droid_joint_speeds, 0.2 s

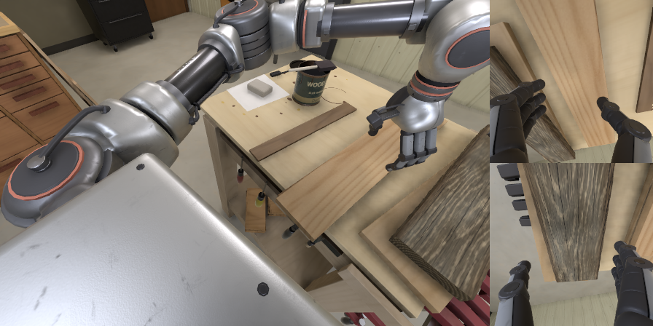R joints 110 20 -116 60 108 -75 -43, 785 -253 125, 20 -2 -98, 19 98 2, 126, tips 0 -75 145, 23 74 147, 0 74 147, -23 74 147. L joints 96 17 -82 85 -90 94 123, 550 8 125, 13 -7 -99, 57 82 2, 81, tips 0 50 145, 23 -49 147, 0 -49 147, -23 -48 147. Torso joints 599. Base. Camera 106 50 461, 45 40 -80, 66 -75 0

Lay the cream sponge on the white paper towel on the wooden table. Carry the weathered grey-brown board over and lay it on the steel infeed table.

[0.00, 0.00, 0.00, 0.00, 0.00, 0.00, 0.00, 0.00, 0.000, 0.000, 0.000, 0.000, 0.000, 0.000, 0.000, 0.000, 0.000, 0.000, 0.000, 0.000, 0.04, -0.57, -0.03, -0.34, -0.11, -0.06, 0.71, 0.36, 0.000, 0.000, 0.000, 0.000, 0.000, 0.000, 0.000, 0.000, 0.000, 0.000, 0.000, 0.000, 0.000, 0.000, 0.000, 0.00]
